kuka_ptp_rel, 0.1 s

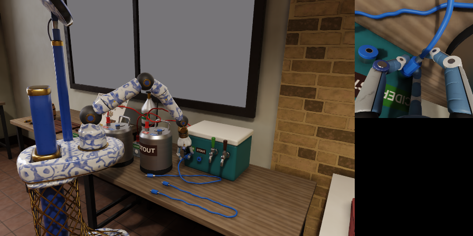R joints 9 53 3 92 8 26 -136, 608 -40 98, 17 8 -98, -53 85 -2, 29, tips 0 -17 148, 30 8 149, -12 15 147. Torso joints 575. Base. Camera -65 -1329 752, 41 87 -26, 91 -42 1

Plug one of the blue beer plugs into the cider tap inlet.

PTP_REL {A1 0.07, A2 -0.16, A3 0.05, A4 0.37, A5 -0.01, A6 -0.19, A7 -0.04}
GRIP(29.6)
SET_index({index_x 2.3, index_y 0.9, index_z 0.2})
SET_middle({middle_x -1.0, middle_y 1.3, middle_z 0.1})
